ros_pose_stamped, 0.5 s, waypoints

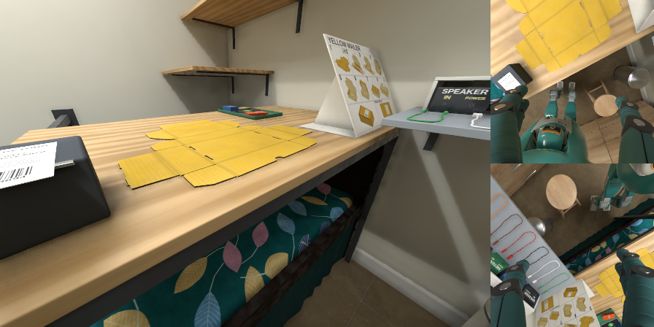R 285 -420 1222, 0 0 -100, 0 100 0, 126, tips 0 -75 146, 12 74 147, -12 74 147. L 431 -86 1166, 0 0 -100, 0 -100 0, 126, tips 0 75 145, 12 -74 147, -12 -74 147. Base. Head -7 25. Camera 192 -11 978, 90 -11 -42, -12 -99 0
right_pose: {position: {x: 0.2848, y: -0.4205, z: 1.2221}, orientation: {x: 0.000, y: 1.000, z: 0.000, w: 0.000}}
right_gripper: {position: 0.1261}
right_thumb: {thumb_x: 0.0000, thumb_y: -0.0749, thumb_z: 0.1456}
right_index: {index_x: 0.0115, index_y: 0.0736, index_z: 0.1467}
right_middle: {middle_x: -0.0115, middle_y: 0.0736, middle_z: 0.1467}
left_pose: {position: {x: 0.4306, y: -0.0865, z: 1.1661}, orientation: {x: -1.000, y: 0.000, z: 0.000, w: 0.002}}
left_gripper: {position: 0.1261}
left_thumb: {thumb_x: 0.0000, thumb_y: 0.0751, thumb_z: 0.1454}
left_index: {index_x: 0.0115, index_y: -0.0740, index_z: 0.1466}
left_middle: {middle_x: -0.0115, middle_y: -0.0740, middle_z: 0.1466}
base: {forward: 0.0000, left: 0.0000, turn_left: 0.000}
head: {pan: -0.122, tilt: 0.435}

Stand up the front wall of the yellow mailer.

right_pose: {position: {x: 0.4009, y: -0.4442, z: 1.0992}, orientation: {x: 0.010, y: 0.997, z: 0.013, w: 0.070}}
left_pose: {position: {x: 0.4311, y: -0.0866, z: 1.1660}, orientation: {x: -1.000, y: 0.000, z: 0.000, w: 0.003}}
head: {pan: -0.124, tilt: 0.434}
